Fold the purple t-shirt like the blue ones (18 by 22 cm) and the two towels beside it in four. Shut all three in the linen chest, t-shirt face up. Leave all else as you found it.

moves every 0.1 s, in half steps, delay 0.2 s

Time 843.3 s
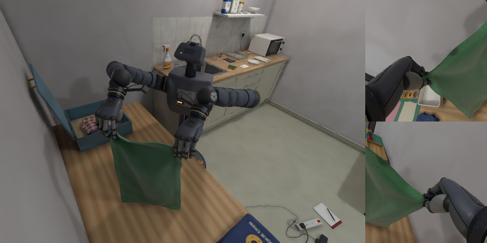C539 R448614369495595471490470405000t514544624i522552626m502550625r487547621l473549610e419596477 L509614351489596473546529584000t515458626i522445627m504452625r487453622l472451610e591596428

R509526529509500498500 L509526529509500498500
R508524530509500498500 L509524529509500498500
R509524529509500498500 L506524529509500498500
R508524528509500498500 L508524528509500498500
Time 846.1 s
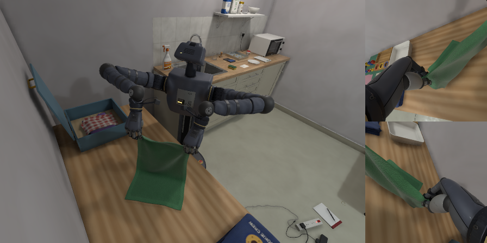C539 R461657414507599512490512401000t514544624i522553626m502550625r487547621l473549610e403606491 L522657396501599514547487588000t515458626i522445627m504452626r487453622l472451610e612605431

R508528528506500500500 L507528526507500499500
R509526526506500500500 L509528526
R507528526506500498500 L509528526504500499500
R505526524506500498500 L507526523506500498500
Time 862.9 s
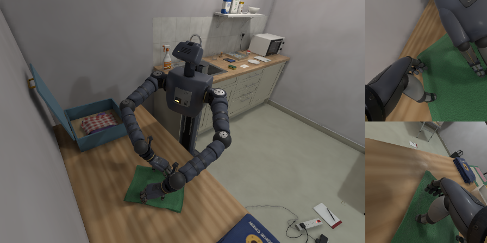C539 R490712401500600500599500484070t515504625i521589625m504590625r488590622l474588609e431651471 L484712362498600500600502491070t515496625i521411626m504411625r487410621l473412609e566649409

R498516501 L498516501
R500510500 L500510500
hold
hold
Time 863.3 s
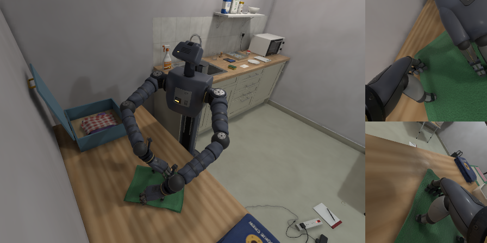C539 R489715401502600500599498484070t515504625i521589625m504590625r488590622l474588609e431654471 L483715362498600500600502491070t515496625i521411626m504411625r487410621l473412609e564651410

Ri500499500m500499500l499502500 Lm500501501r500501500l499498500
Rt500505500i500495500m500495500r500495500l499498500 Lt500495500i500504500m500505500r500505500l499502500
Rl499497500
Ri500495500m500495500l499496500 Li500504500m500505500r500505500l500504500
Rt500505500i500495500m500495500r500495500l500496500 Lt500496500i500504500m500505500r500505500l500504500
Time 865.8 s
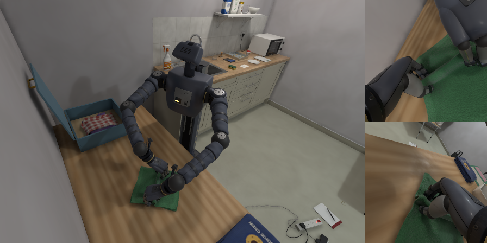C539 R489715401502600500599498484015t515529625i521559626m504559625r488554622l473559609e431654471 L483715362498600500600502491016t515473625i521443626m504441625r487444622l473443610e564651410

Rt501510499i500492499m500494500r500495500l500494500 Lt500497500i500507499m500506500r500505500l500506500
Rt501505498i500492498m500494499l500494500 Li500508498m500506499r500505500
Rt501505499i500497499m500493499r500497499 Li499502499m500507499r500505500
Rm500493499 Lm500507499
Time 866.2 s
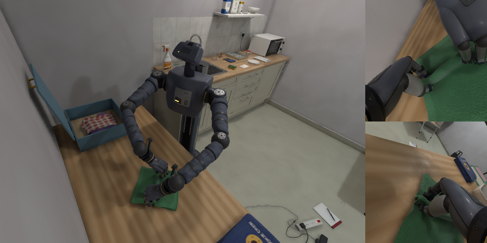C539 R490715401502600500599498484010t514529626i522554627m504555626r487549622l472552610e431654471 L483715363498600500600502491012t515473626i522447626m504445626r487450622l472450610e564651410

Rm500493499 Lm500507499
Rt503525492i498487495m501494496 Lt500483496i499508498m500504498
Rt505541483i497478491m501490494 Lt503466488i499517494m501508495
Rt507550473i497473486m501487491 Lt505452477i498525488m501512492
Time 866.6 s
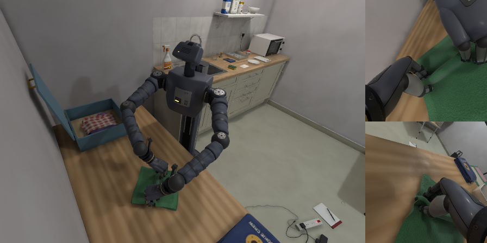C539 R490715401502600500599498484009t514528626i522554626m503551627r487548622l473549610e431654471 L483715363498600500600502491011t516473626i521446626m504449627r487453622l472450610e564651410

Ri497474487m501486492 Lt506451474i497526487m501514492
hold
Lt506452474i497526487m503514493
Ri496474487 Li497527486m501515492
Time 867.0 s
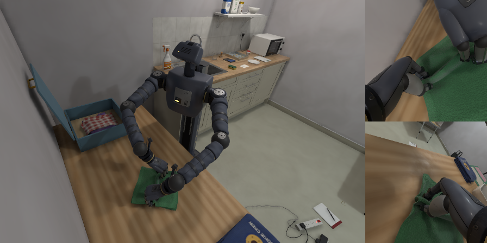C539 R489715401502600500599498484005t515532625i522551626m507552626r487548622l473549610e431654471 L483715363498600500600502491005t516469625i521449626m504449626r487452622l472450610e564651410

Rt507548474m498485492 Lt506452474
Lt506451473m503515492
Ri496474486 Li497527485
R498504501 L502504499
R498498501 L502498499
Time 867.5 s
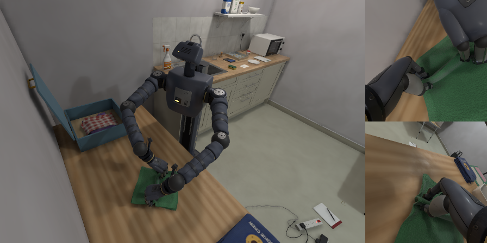C539 R489715401502600500599498484005t515532625i522551626m507552626r487548622l473549610e431654471 L483715363498600500600502491004t515468625i521449626m504450626r487452622l472450610e564651410

R500488500 L502490499
R499476498 L502476499
R499464498 L500464500
R500460500 L500460503
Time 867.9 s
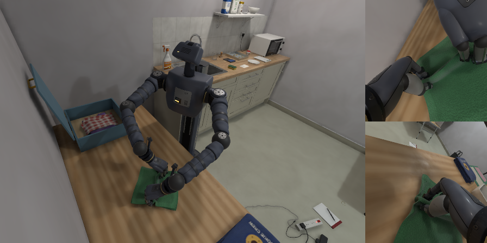C539 R489713401502600500599498484005t515532625i522551626m507552626r487549622l473549610e430654471 L483714363498600500600502491004t516468625i521449626m504449626r487451622l472450610e565651409

R500460500e495472497 L500462503
R500462500 L500460500
R500462500 L501462502l500501500e503472495
R500462500 L500462503
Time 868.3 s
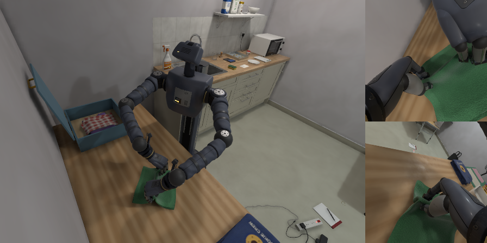C539 R489705400502600500599498484005t515532625i522551626m507553626r487548622l473549610e429649471 L483705363498600500600502491004t516468625i521449626m504449626r487451622l472450610e567647409

R500460500 L500460503
R500462500501500502500 L501462502
R500462500 L500462500
R501462502 L500462500
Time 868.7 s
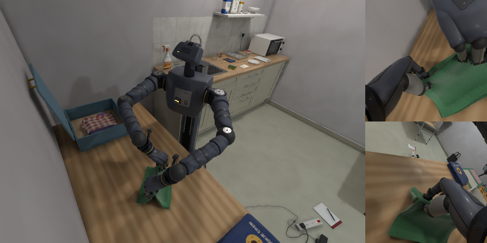C539 R489695400501600500599499484005t515532625i522551626m507553626r487548622l473549610e428643471 L483695363498600500600502491004t516468625i521449626m504449626r487451622l472451610e568641408

R501462502 L500462503
R500462500 L500460503
R500462500500500503500e500472500 L501460502
R500462500e498472501 L501462502
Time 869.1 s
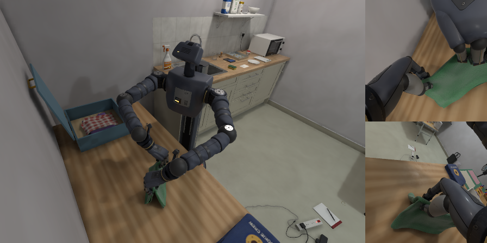C539 R489688400501600500599499484005t515532625i522551626m507553626r487548622l473549610e428640471 L483688363498600500600502491004t516468625i521449626m504449626r487451622l472451610e569638408

R501462502e502478499 L501462502
R501464502e500480500 L500466500e498490501
R500470500 L498470501e498478501
R500478500 L500478503e497480500
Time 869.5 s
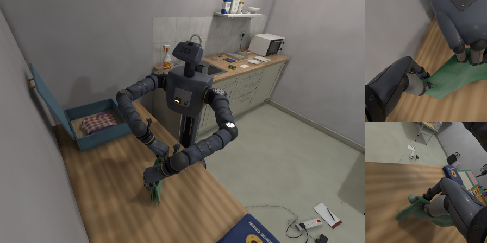C539 R489678401500600500599500484005t515532625i522551626m507553626r487548622l473549610e428634470 L484678363498600500600502491004t516468625i521449626m504449626r487451622l472451610e569633408

R498484501 L500482500
R498490501 L500492500
hold
hold
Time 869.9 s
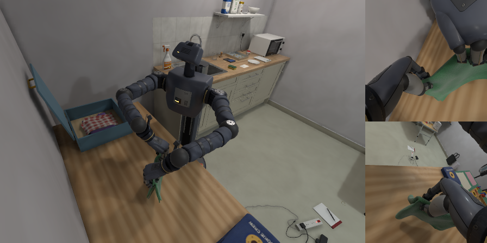C539 R489675401500600500599500484005t515532625i522551626m507553626r487548622l473549610e428632470 L483675364498600500600502491004t516468625i521449626m504449626r487451622l472451610e569631408

hold
hold
hold
hold
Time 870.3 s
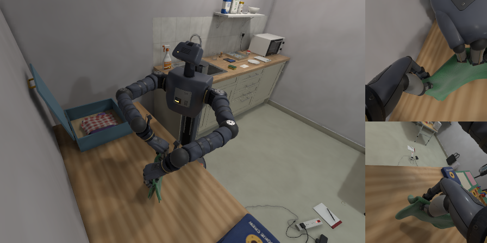C539 R489675401500600500599500484005t515532625i522551626m507553626r487548622l473549610e428632470 L483675364498600500600502491004t516468625i521449626m504449626r487451622l472451610e569630408

hold
hold
hold
hold
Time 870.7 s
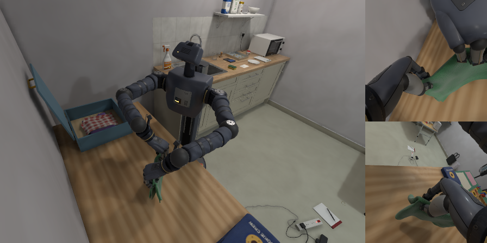C539 R489675401500600500599500484005t515532625i522551626m507553626r487548622l473549610e428632470 L483675364498600500600502491004t516468625i521449626m504449626r487451622l472451610e569630408

hold
hold
hold
hold
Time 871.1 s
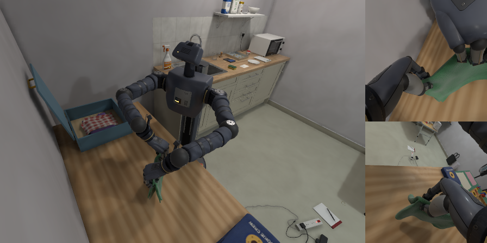C539 R489675401500600500599500484005t515532625i522551626m507553626r487548622l473549610e428632470 L483675364498600500600502491004t516468625i521449626m504449626r487451622l472451610e569631408

hold
hold
hold
hold
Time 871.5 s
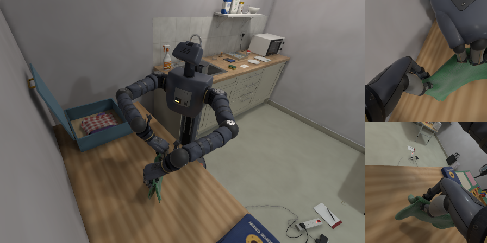C539 R489675401500600500599500484005t515532625i522551626m507553626r487548622l473549610e428632470 L483675364498600500600502491004t516468625i521449626m504449626r487451622l472451610e569631408

hold
hold
hold
hold
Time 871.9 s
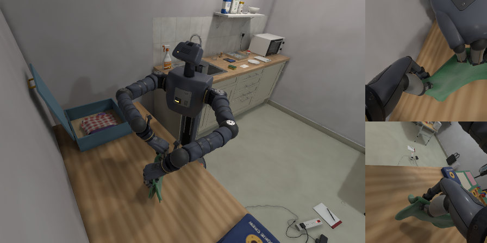C539 R489675401500600500599500484005t515532625i522551626m507553626r487548622l473549610e428632470 L483675364498600500600502491004t516468625i521449626m504449626r487451622l472451610e569630408

hold
hold
hold
hold
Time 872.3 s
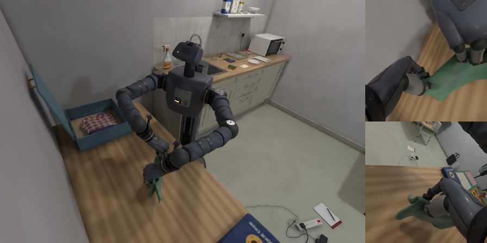C539 R489675401500600500599500484005t515532625i522551626m507553626r487548622l473549610e428632470 L483675364498600500600502491004t516468625i521449626m504449626r487451622l472451610e569630408

hold
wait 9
R501488502 L500488500
R501476502 L500474503
R501462502 L500460503
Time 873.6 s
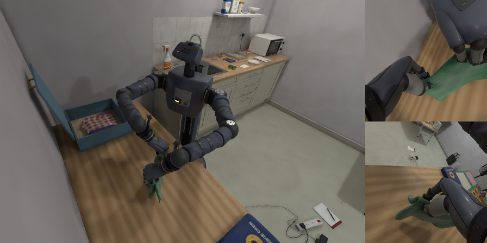C539 R489674401500600500599500484005t515532625i522551626m507553626r487548622l473549610e428632470 L483674364498600500600502491004t516468625i521449626m504449626r487451622l472451610e569630408

R501452504e503470500 L501452504
R501448504e503464503 L501448504
R500448503 L501448504
R500448503 L500448503
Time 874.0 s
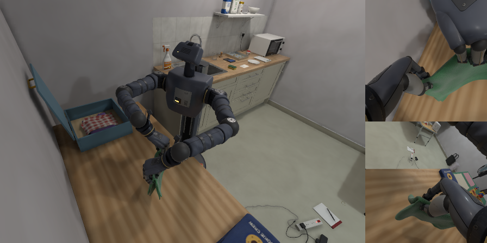C539 R489666401500600500599500484005t515532625i522551626m507553626r487548622l473549610e429628470 L483666364498600500600502491004t516468625i521449626m504449626r487451622l472451610e569627408

R500450503 L500450503
R501454502 L500454503
R501460502 L501460502
R500470503 L501470502
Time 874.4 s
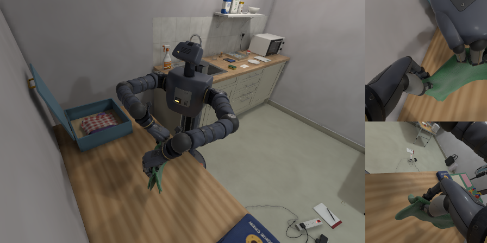C539 R489655402500600500599500484005t515532625i522551626m507553626r487548622l473549610e430622471 L484655365498600500600502491004t516468625i521449626m504449626r487451622l472451610e568622409

R500480503 L500480500
R500490500 L498490501
hold
hold
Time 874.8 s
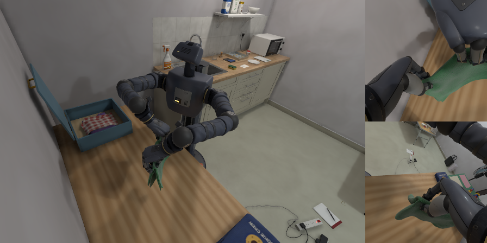C539 R489649402500600500599500484005t515532625i522551626m507553626r487548622l473549610e431619471 L484649365498600500600502491004t516468625i521449626m504449626r487451622l472451610e566619410

hold
B500500499
B500500494
B500500484
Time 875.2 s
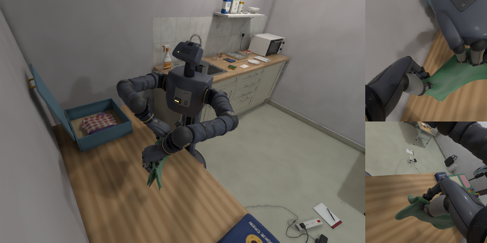C539 R489649402500600500599500484005t515532625i522551626m507553626r487548622l473549610e431619471 L484649365498600500600502491004t516468625i521449626m504449626r487451622l472451610e566619410

B500500473
B500500464
R495498504 L494498502 B500500456
B500500448
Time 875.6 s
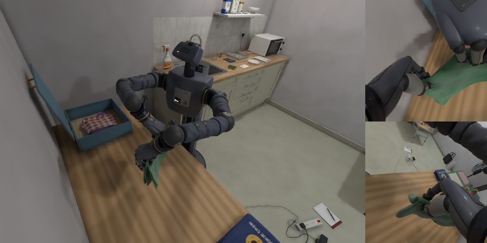C539 R482649404500600500598500478005t514532625i522551626m507553626r487548622l473549610e429619475 L474649368498600500599502485004t516468625i521449626m504450626r487451622l472451610e561619408

B500500441
R498500501m498484492 B500500435
B500500430
L497500503 B500500427
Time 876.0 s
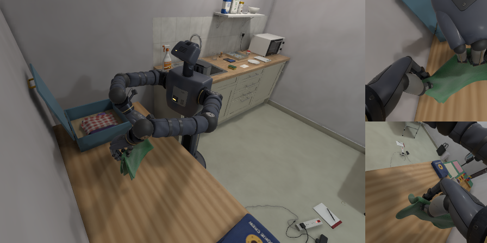C539 R461649414500600500593500462005t514532625i522551626m507553626r487548622l473549610e421619491 L447649379498600501595502469004t516468625i521449626m504450626r487451622l472451610e540619405

B500500424
R500498503 B500500422
L501498502 B500500421
B500500422
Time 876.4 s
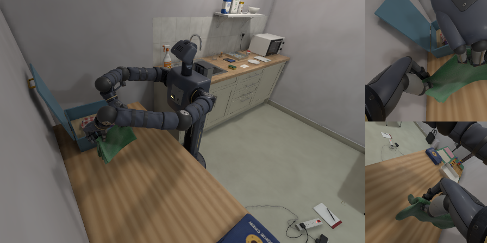C539 R436649432500600500581500442005t513532625i522551626m507553627r487548622l473549610e414619516 L414649402498600501585502448004t517468625i522448626m504450626r487452622l472451610e511619405

B500500425
Li496528485 B500500428
Lt504452473 B500500433
Rt509548474 B500500439
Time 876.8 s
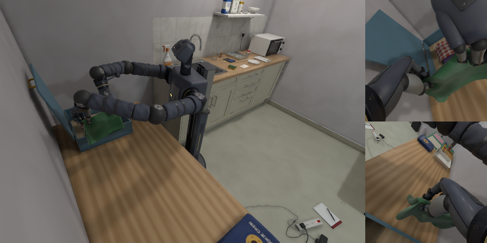C539 R415649457500600500565500424004t512532625i522551626m507553627r487548622l473549610e414619544 L386649433499600501571502429003t518467625i522448626m504450626r487452622l472451610e482619413

R502500499 B500500445
R503500497 L503498497 B500500453
B500500461
B500500470
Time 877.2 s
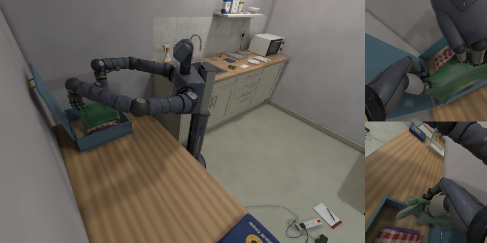C539 R402649481500600500549500413004t511532625i522550626m507553627r487548622l473549610e420619570 L369649463499600501555502416003t518467625i522448626m504450626r487452622l472451610e456619426

L503500497 B500500480
L502500496 B500500490
R502500496
hold
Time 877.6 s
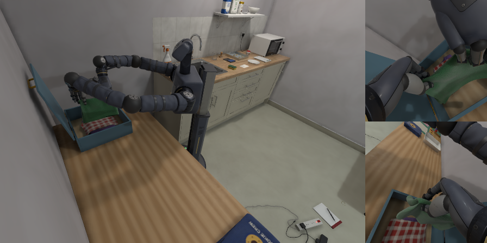C539 R399649490500600500543500410004t511532625i522550626m507553627r487548622l473549610e423619577 L365649474499600501549502413003t519467625i522448626m504450626r487452622l472451610e449619431

hold
hold
hold
R494500508501498502500 L497500505500498500500
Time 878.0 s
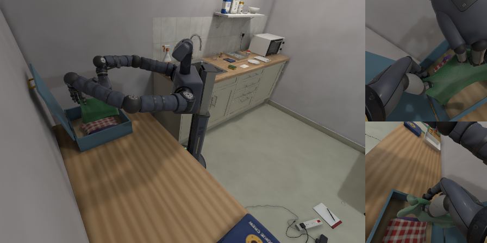C539 R399649489500600500543500410004t511532625i522550626m507553627r487548622l473549610e423619576 L365649473499600502549502413003t519467625i522448626m504450626r487452622l472451610e449619431

R488500516501496502500 L491500508501496502500
R480498525504494502500 L486500515503494503500
R473498534505494503500 L483498520504492502500
R472498535505492503500 L480498523505490503500
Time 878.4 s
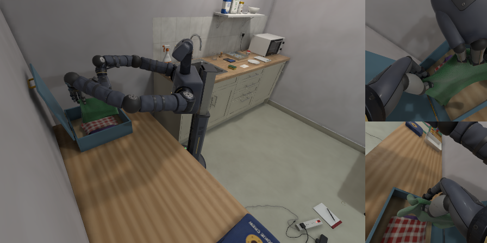C539 R396649493499600502546502411004t511532625i522550626m507553627r487548622l473549610e423619577 L364649475498600503552503415003t519467625i522448626m504450626r487452622l472451610e448619432

R470500536505492503500 L480500523505490503500
R472500535507492505500 L480500523504490505500
R472500535507490505500 L477498522504488505500
R473498536507490505500 L477500525505488503500
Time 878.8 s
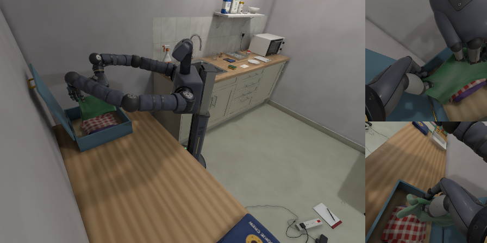C539 R390649501496600505551506414004t512532625i522550626m507553627r487548622l473549610e423619577 L359649480495600506558508419003t518467625i522448626m504450626r487452622l472451610e447620435

R473498536508492503500 L478500527505490503500
R472500535508492503500 L478500527505490506500
R473502534508492506500 L480500528507490508500
R477506531513494509500e505486493 L481506527511494509500
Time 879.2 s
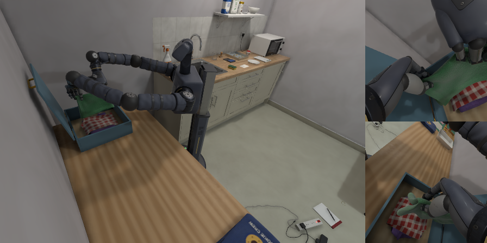C539 R383649509493599510556512418004t512532625i522550626m507553627r487548622l473549610e423618575 L353649486491599510564513424003t518467625i522448626m504450626r487452622l472451610e445620439

R478512530518498511500e505486496 L481514524515498511500
R480522525519500513500m498484491e503494500 L481522524516500512500
R481530524517500514500 L481528524516500515500
R483534523516500512500 L483534523515500514500e501534492
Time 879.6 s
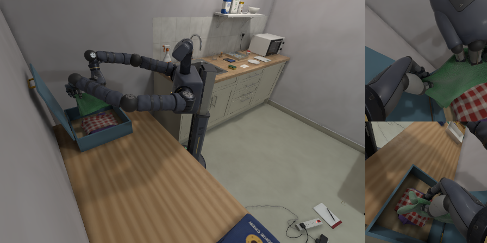C539 R378651515487597519557523421004t512532625i522550626m507553627r487548622l473549610e423616574 L349651492484597517565523428003t518466625i522447626m504450627r487452622l472451610e444623439

R484534522515500511500 L483536520513500512500
R488532516513500509500 L487532519512500511500
R491528513511500509500 L490528516511500509500
R492522509508500506500 L491522511507500508500t504454474
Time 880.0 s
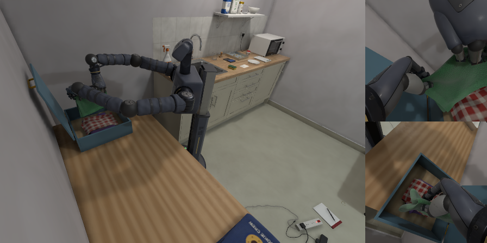C539 R374659521477592532554539425004t512532625i522550625m505553626r487548622l473549610e423617576 L345659498474592529562538431003t518466625i522447627m504449627r487452622l472451610e443633438

R495514507505500503500 L494514508505500506500
R498506504 L497506505
R500500503501500502500
hold
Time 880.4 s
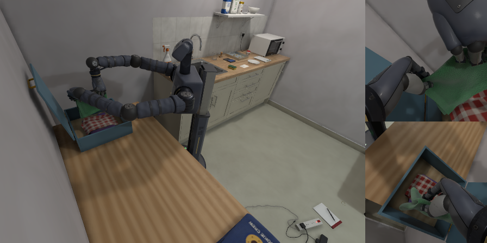C539 R372663523475590535553543427004t512532625i522550625m505552626r487548622l473549610e423619576 L343662500471590532560544433003t518466625i522447627m504449627r487452622l472451610e443637438

hold
hold
R502500499
hold
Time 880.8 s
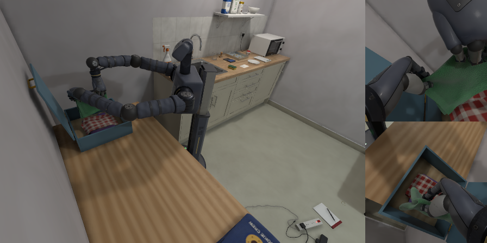C539 R373663523474590535553544427004t512532625i522550625m505552626r487548622l473549610e423618576 L343662500471590532560544433003t518466625i522447627m504449627r487452622l472451610e443637438

hold
hold
hold
hold
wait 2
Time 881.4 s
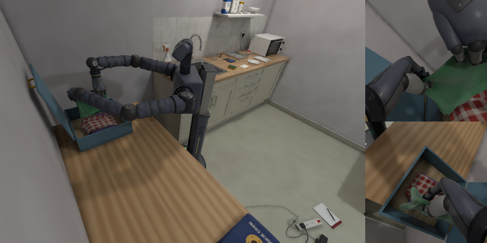C539 R373663523474590535553544427004t512532625i522550625m505552626r487548622l473549610e423618576 L343662500471590532560544433003t518466625i522447627m504449627r487452622l472451610e443637438

hold
hold
hold
hold
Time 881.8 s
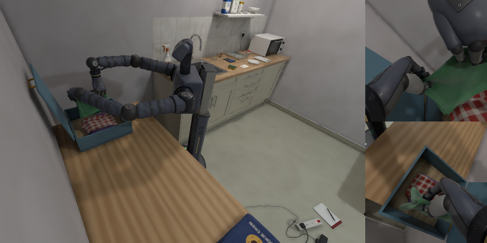C539 R373663523474590535553544427004t512532625i522550625m505552626r487548622l473549610e423618576 L343662500471590532560544433003t518466625i522447627m504449627r487452622l472451610e443637438

hold
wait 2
R497504505501500502500 L498506504
R492512509 L494512508503500500500
R489522515503500503500 L489522515504500502500
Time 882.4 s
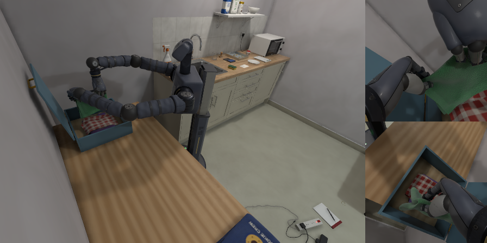C539 R373663523474590535553544427004t512532625i522550625m505552626r487548622l473549610e423618576 L343663500471590532560544433003t518466625i522447627m504449627r487452622l472451610e443637438

R488528516 L487528519504500505500
R491534513505500503500 L489534515504498505500
R492536509505500503500 L492534509504498505500
R497536503504500505500 L498536504503500503500
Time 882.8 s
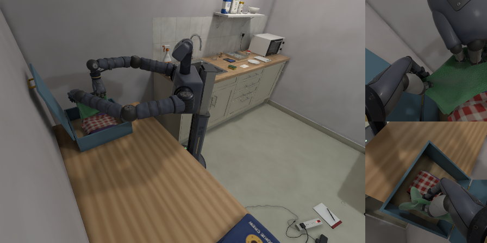C539 R370669526473588538552547428004t512532625i522550625m505552626r487548622l473549610e422622578 L340669503469588535559547435003t518466625i522447627m504449627r487452622l472451610e442642442

R501536502e497508505 L500536500503500503500
R505536496501500502500 L505536496503500503500e506522492
R506532492503500503500 L508534491
R516524481 L513524481501500502500
